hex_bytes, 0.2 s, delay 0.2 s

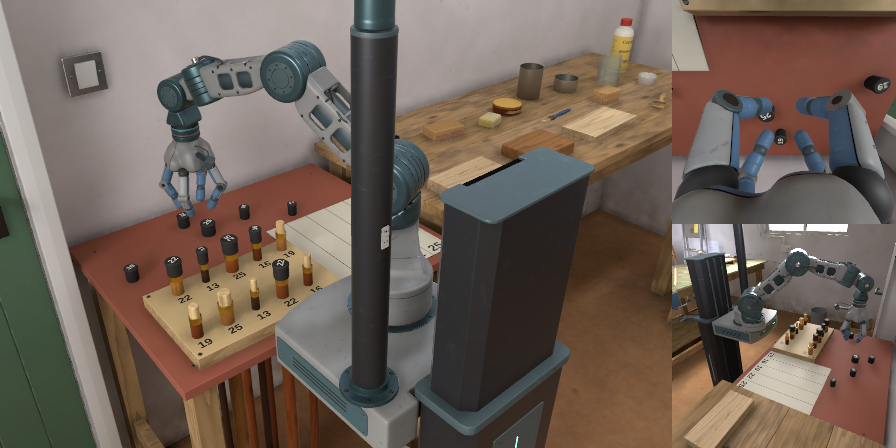R -331 710 1290, 0 100 0, -99 0 11, 50, tips 0 -35 157, 35 0 157, 0 35 157, -34 0 158. Base. Camera 827, -1 51 86, 100 2 0

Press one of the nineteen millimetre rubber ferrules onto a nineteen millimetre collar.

6B990E8E58088007FFAF9800800800800800800800800800800800800800800800
